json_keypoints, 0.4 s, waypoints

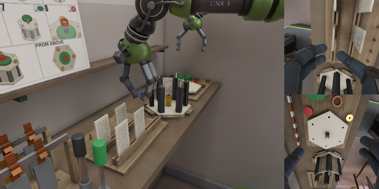R 514 -157 202, -6 21 -98, -96 -28 0, 100, tips 0 -59 145, 12 58 147, -12 57 146. L 440 366 154, -10 -3 -99, 99 5 -10, 17, tips 0 18 145, 12 -16 146, -12 -17 147. Base. Camera 134 777 351, 55 -75 -36, -81 -58 -3
{"right": {"points": [520.9, -181.6, 319.7, 571.1, -140.5, 202.4, 456.2, -173.4, 202.5], "thumb": [0.0, -59.3, 145.2], "index": [11.5, 57.5, 146.6], "middle": [-11.5, 57.3, 146.4]}, "left": {"points": [451.7, 369.0, 273.0, 458.2, 366.8, 151.8, 420.9, 364.9, 155.6], "thumb": [0.0, 17.9, 145.3], "index": [11.5, -16.4, 146.2], "middle": [-11.5, -17.0, 147.1]}, "base": [0.0, 0.0, 0.000]}

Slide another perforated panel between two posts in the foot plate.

{"right": {"points": [521.0, -181.6, 319.6, 571.3, -140.4, 202.3, 456.2, -173.4, 202.5], "thumb": [0.0, -58.4, 145.1], "index": [11.5, 58.2, 146.4], "middle": [-11.5, 58.1, 146.2]}, "left": {"points": [450.1, 380.5, 251.1, 456.1, 380.6, 129.8, 418.4, 376.8, 133.9], "thumb": [0.0, 18.7, 145.2], "index": [11.5, -16.5, 146.1], "middle": [-11.5, -17.1, 147.0]}, "base": [0.0, -0.1, 0.000]}
